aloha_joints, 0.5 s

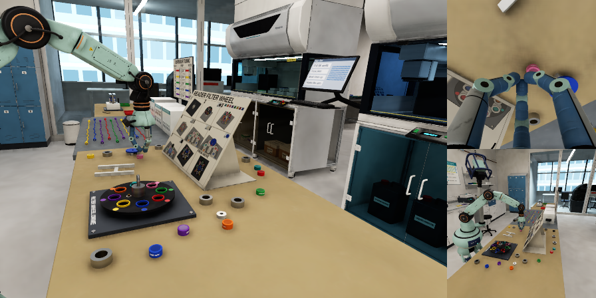R joints -40 38 74 -6 61 -85, 448 384 45, 0 2 -100, -61 80 1, 3, tips 0 -11 147, 11 6 147, -3 3 147. Torso joints 232. Base. Camera 705 -611 328, 5 96 -27, 100 -4 4
[-0.691, 0.661, 1.286, -0.109, 1.056, -1.486, 0.02, 0.000, -0.011, 0.147, 0.011, 0.006, 0.147, -0.003, 0.003, 0.147, 0.232, 0.000, 0.000, 0.000]

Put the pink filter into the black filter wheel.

[-0.713, 0.635, 1.307, -0.123, 1.063, -1.399, 0.26, 0.000, -0.026, 0.146, 0.023, 0.013, 0.146, -0.023, 0.014, 0.147, 0.232, 0.000, 0.000, 0.000]
